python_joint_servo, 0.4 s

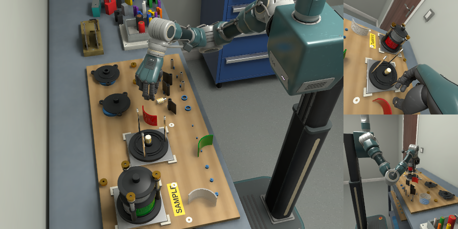R joints 27 37 -17 119 62 -89 -15, 480 -127 181, 4 0 -100, 58 81 2, 18, tips 15 30 125, 23 63 125, 6 63 125, -10 41 65, -21 40 59. Torso joints 792. Base. Camera 627 814 1088, -15 -67 -73, -97 22 0
arm.servo_j([0.468, 0.649, -0.289, 2.077, 1.081, -1.547, -0.261])
arm.gripper.move(0.018)
arm.move_thumb(0.015, 0.030, 0.125)
arm.move_index(0.023, 0.063, 0.125)
arm.move_middle(0.006, 0.063, 0.125)
arm.move_ring(-0.010, 0.041, 0.065)
arm.move_little(-0.021, 0.040, 0.059)
torso.move(0.792)
base.move(0.000, 0.000, 0.000)

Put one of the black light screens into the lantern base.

arm.servo_j([0.204, 0.803, -0.027, 2.076, 1.244, -1.492, -0.378])
arm.move_thumb(0.015, 0.031, 0.125)
arm.move_ring(-0.010, 0.041, 0.066)
